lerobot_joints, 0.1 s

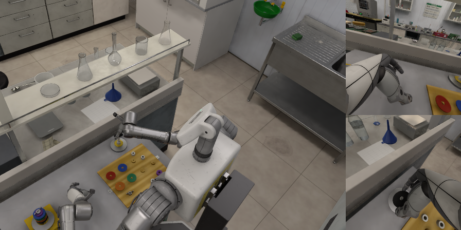R joints 26 15 -34 95 8 -97 122, 645 -136 102, 20 47 -86, 29 -87 -41, 34, tips 12 13 134, 17 80 135, 7 47 72, -11 44 64. L joints 5 58 -33 108 -148 24 -98, 520 232 99, 22 -68 -70, -95 -31 0, 45, tips 12 -9 134, 16 -93 136, 7 -47 81, -11 -43 72. Torso joints 896. Camera -155 612 1523, 35 -58 -74, -77 -63 13
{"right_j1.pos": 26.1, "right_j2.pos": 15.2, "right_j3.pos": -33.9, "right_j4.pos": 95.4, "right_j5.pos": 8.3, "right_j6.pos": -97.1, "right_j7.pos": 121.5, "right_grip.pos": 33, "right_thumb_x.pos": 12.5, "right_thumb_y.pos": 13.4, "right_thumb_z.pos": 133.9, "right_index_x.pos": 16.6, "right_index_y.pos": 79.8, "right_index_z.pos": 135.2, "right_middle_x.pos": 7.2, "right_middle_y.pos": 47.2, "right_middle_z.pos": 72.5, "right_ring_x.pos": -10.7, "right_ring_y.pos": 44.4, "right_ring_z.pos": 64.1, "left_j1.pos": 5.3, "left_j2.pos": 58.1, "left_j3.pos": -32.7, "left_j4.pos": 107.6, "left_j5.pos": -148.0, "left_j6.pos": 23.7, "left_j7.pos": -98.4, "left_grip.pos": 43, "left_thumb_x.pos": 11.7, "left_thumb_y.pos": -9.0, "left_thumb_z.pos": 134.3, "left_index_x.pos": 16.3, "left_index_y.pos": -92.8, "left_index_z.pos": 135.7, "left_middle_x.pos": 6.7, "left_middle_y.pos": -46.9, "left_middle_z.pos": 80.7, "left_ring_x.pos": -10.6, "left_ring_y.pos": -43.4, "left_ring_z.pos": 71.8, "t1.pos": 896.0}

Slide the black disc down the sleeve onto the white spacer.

{"right_j1.pos": 25.4, "right_j2.pos": 15.4, "right_j3.pos": -34.9, "right_j4.pos": 96.0, "right_j5.pos": 6.1, "right_j6.pos": -96.1, "right_j7.pos": 122.2, "right_grip.pos": 19, "right_thumb_x.pos": 12.5, "right_thumb_y.pos": 18.4, "right_thumb_z.pos": 133.7, "right_index_x.pos": 17.1, "right_index_y.pos": 74.2, "right_index_z.pos": 134.4, "right_middle_x.pos": 7.1, "right_middle_y.pos": 47.2, "right_middle_z.pos": 72.3, "right_ring_x.pos": -10.6, "right_ring_y.pos": 44.4, "right_ring_z.pos": 64.0, "left_j1.pos": 5.3, "left_j2.pos": 58.1, "left_j3.pos": -32.7, "left_j4.pos": 107.6, "left_j5.pos": -148.1, "left_j6.pos": 23.7, "left_j7.pos": -98.4, "left_grip.pos": 43, "left_thumb_x.pos": 11.6, "left_thumb_y.pos": -9.3, "left_thumb_z.pos": 134.3, "left_index_x.pos": 16.3, "left_index_y.pos": -92.7, "left_index_z.pos": 135.7, "left_middle_x.pos": 6.7, "left_middle_y.pos": -46.9, "left_middle_z.pos": 81.1, "left_ring_x.pos": -10.8, "left_ring_y.pos": -43.4, "left_ring_z.pos": 72.1, "t1.pos": 896.0}
